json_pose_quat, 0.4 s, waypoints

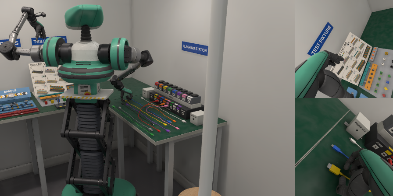R 473 -143 3, 0 0 -100, 62 -78 0, 9, tips 18 30 107, 18 64 108, 6 43 74, -10 40 66, -21 39 59. L 371 467 510, 0 0 -100, -100 0 0, 96, tips 15 12 123, 21 -106 124, 4 -106 125, -13 -107 122, -28 -104 102. Base. Camera -1636 -569 763, 94 12 -32, 12 -99 0
{"right": {"position": [0.473, -0.143, 0.003], "rotation": [0.001, 0.944, 0.331, -0.001], "gripper": 0.009, "thumb": [0.018, 0.030, 0.107], "index": [0.018, 0.064, 0.108], "middle": [0.006, 0.043, 0.074], "ring": [-0.010, 0.040, 0.066], "little": [-0.021, 0.039, 0.059]}, "left": {"position": [0.371, 0.467, 0.510], "rotation": [0.001, 0.707, -0.707, -0.001], "gripper": 0.096, "thumb": [0.015, 0.012, 0.123], "index": [0.021, -0.106, 0.124], "middle": [0.004, -0.106, 0.125], "ring": [-0.013, -0.107, 0.122], "little": [-0.028, -0.104, 0.102]}, "base": [0.000, 0.000, 0.000]}

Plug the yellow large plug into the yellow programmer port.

{"right": {"position": [0.475, -0.142, -0.007], "rotation": [0.001, 0.943, 0.333, 0.000], "thumb": [0.018, 0.029, 0.106], "index": [0.017, 0.064, 0.107], "middle": [0.006, 0.043, 0.075]}}
